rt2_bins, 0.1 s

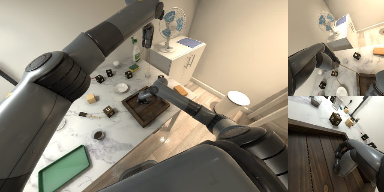R 524 -169 3, 1 1 -100, 42 91 2, 0, tips 18 37 102, 25 57 104, 6 45 64, -14 43 56. L 639 -241 369, 0 1 -100, -79 61 0, 0, tips 15 -46 123, 24 -51 125, 6 -49 126, -13 -48 121. Base. Head -20 50. Camera 121 -27 593, 61 -22 -76, -34 -94 0

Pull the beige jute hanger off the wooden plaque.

0 128 128 128 128 128 128 254 128 128 128 128 128 128 128 128 128 128 128 128 128 128 130 128 128 128 254 128 128 128 128 128 128 128 128 128 128 128 128 128 128 128 128 128
